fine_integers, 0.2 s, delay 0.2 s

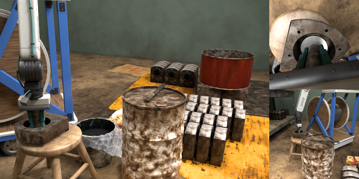R 112 -628 331, 0 0 -100, -98 20 0, 30. Camera 68 -1653 807, 39 86 -32, 91 -41 2
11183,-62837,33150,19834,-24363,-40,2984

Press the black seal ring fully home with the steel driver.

11195,-62702,33546,19836,-24358,-2,1960
